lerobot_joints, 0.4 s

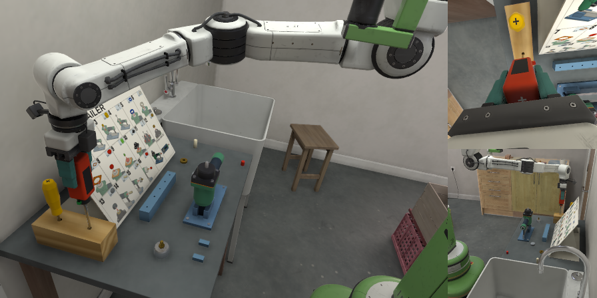R joints -6 86 -102 58 92 -76 -123, 932 319 239, 2 1 -100, 12 -99 -1, 46. Torso joints 564. Base. Camera 515 729 657, 19 -83 -52, -95 -29 11
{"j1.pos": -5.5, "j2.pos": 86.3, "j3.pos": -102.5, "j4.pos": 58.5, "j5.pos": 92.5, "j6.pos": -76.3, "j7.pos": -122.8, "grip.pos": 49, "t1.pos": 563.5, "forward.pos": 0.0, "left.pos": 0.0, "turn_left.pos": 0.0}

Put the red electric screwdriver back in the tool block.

{"j1.pos": -5.6, "j2.pos": 85.4, "j3.pos": -102.6, "j4.pos": 58.2, "j5.pos": 91.9, "j6.pos": -75.8, "j7.pos": -122.8, "grip.pos": 32, "t1.pos": 563.7, "forward.pos": -0.1, "left.pos": 0.0, "turn_left.pos": 0.0}
